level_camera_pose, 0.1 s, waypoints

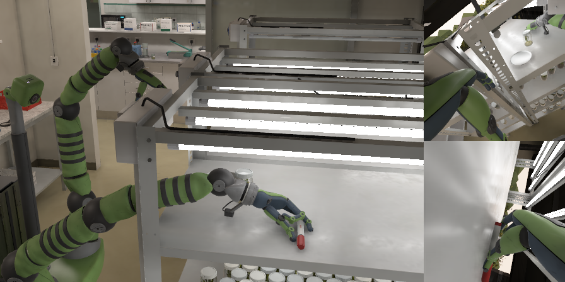R 232 679 1125, 58 43 -69, 76 0 64, 35, tips 14 9 146, 15 82 144, 6 35 80. L -222 514 1706, 0 100 0, -98 0 18, 118, tips 15 27 141, 23 -110 144, 6 -110 144. Camera 688, 0 35 94, 100 0 0
R558670531558543431576500564035t500500500i500500500m500500500 L444629677500600500402500518118t500500500i500500500m500500500

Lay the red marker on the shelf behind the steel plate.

R558665531561543433576492564010t501519501i500484498m500501494 L445629677500600500402500518118
